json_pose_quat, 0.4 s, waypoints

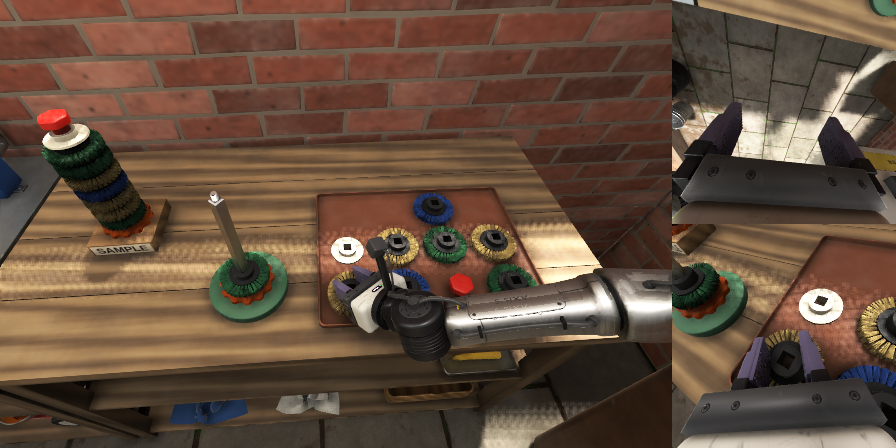R 542 -51 44, 71 49 -50, 57 -82 0, 37. L 330 400 346, 0 0 -100, 0 -100 0, 94. Camera 237 -5 581, 64 -4 -77, -6 -100 0
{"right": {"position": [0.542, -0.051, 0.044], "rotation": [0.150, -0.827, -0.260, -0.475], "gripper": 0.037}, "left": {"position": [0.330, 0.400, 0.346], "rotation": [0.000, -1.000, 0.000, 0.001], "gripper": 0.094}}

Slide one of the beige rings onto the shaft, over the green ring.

{"right": {"position": [0.543, -0.042, 0.112], "rotation": [0.141, -0.832, -0.244, -0.479], "gripper": 0.000}}
